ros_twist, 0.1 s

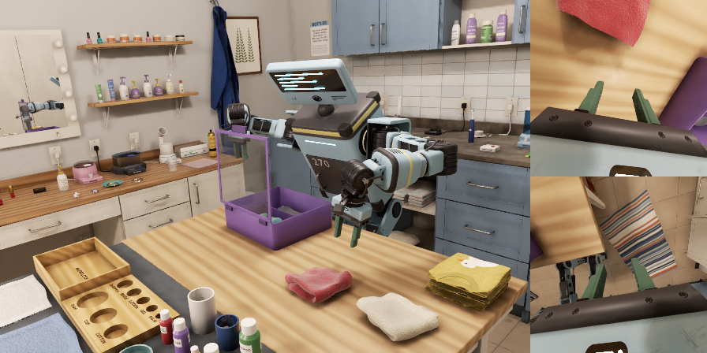R 305 -377 189, -1 0 -100, 0 -100 0, 45. L 521 421 90, 0 -22 -98, -1 -98 22, 53. Base. Camera 1408 1165 619, -60 -75 -27, -77 64 -7

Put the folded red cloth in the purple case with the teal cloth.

right_twist: {linear: {x: 0.000, y: 0.000, z: 0.000}, angular: {x: 0.00, y: 0.00, z: 0.00}}
right_gripper: {position: 0.045}
left_twist: {linear: {x: 0.000, y: 0.000, z: 0.000}, angular: {x: 0.00, y: 0.00, z: 0.00}}
left_gripper: {position: 0.053}
cmd_vel: {linear: {x: 0.123, y: 0.105}, angular: {z: -0.05}}
